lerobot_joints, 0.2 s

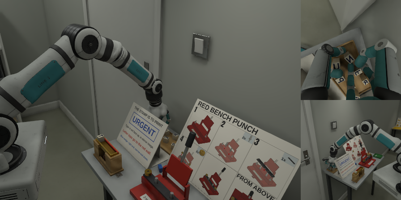R joints -30 52 80 2 33 83, 661 353 32, 21 14 -97, 57 -82 1, 34, tips 0 -35 147, 25 -8 108, 12 16 146, -12 16 147, -26 -9 108. Torso joints 642. Base. Camera 322 -639 687, 25 86 -44, 96 -27 2
{"j1.pos": -29.9, "j2.pos": 51.9, "j3.pos": 79.7, "j4.pos": 2.0, "j5.pos": 33.4, "j6.pos": 83.3, "grip.pos": 21, "thumb_x.pos": 0.0, "thumb_y.pos": -34.5, "thumb_z.pos": 146.9, "index_x.pos": 25.5, "index_y.pos": -8.2, "index_z.pos": 108.3, "middle_x.pos": 11.9, "middle_y.pos": 15.8, "middle_z.pos": 146.5, "ring_x.pos": -12.1, "ring_y.pos": 16.1, "ring_z.pos": 146.9, "little_x.pos": -25.5, "little_y.pos": -8.6, "little_z.pos": 108.4, "t1.pos": 641.9, "forward.pos": 0.0, "left.pos": 0.0, "turn_left.pos": 0.0}

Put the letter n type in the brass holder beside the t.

{"j1.pos": -29.9, "j2.pos": 51.9, "j3.pos": 79.7, "j4.pos": 2.0, "j5.pos": 33.3, "j6.pos": 83.3, "grip.pos": 15, "thumb_x.pos": 0.0, "thumb_y.pos": -27.0, "thumb_z.pos": 148.4, "index_x.pos": 25.9, "index_y.pos": -7.9, "index_z.pos": 108.2, "middle_x.pos": 8.9, "middle_y.pos": 11.8, "middle_z.pos": 146.5, "ring_x.pos": -9.1, "ring_y.pos": 12.1, "ring_z.pos": 146.9, "little_x.pos": -25.6, "little_y.pos": -8.6, "little_z.pos": 109.0, "t1.pos": 642.0, "forward.pos": 0.3, "left.pos": -0.1, "turn_left.pos": 0.0}
